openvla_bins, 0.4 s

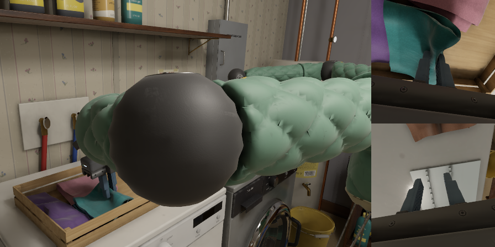R 245 -29 1429, -4 97 26, 62 -18 76, 38. L -212 189 772, 5 94 35, 63 -30 71, 12. Base. Camera 449, 4 -97 -26

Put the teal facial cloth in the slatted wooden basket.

128 128 128 128 128 128 87 135 137 139 122 126 134 23 128 128 128
